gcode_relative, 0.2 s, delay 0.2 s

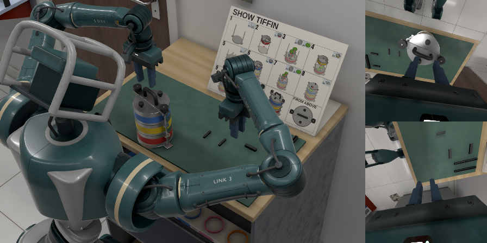R 390 -240 198, 0 0 -100, 100 -1 0, 20. L 381 79 231, 0 0 -100, 0 100 0, 37. Base. Camera -457 -809 1177, 55 49 -68, 63 -77 -6

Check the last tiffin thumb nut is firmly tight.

T2 G91 G1 X1.8 Y10.6 Z0.0 A0.0 B0.5 C7.5 S36.8
